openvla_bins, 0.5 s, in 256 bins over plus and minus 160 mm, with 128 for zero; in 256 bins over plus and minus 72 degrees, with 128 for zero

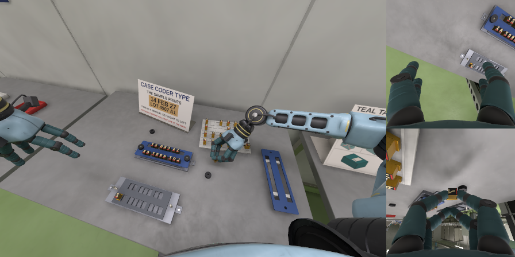R 96 115 533, -57 72 40, 42 67 -61, 10, tips 18 -10 130, 19 17 131, -19 5 129, -19 -6 129. L -390 65 353, 0 67 74, 99 -12 11, 112, tips 19 66 131, 19 -66 131, -19 -66 131, -19 66 131. Base. Camera 541, 0 -67 -74

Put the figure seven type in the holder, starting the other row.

126 126 127 137 157 123 0 128 128 128 128 129 128 128 129 128 128 128 128 128 128 128 128 128 128 255 128 128 128 128 128 128 128 128 128 128 128 128 128 128 128
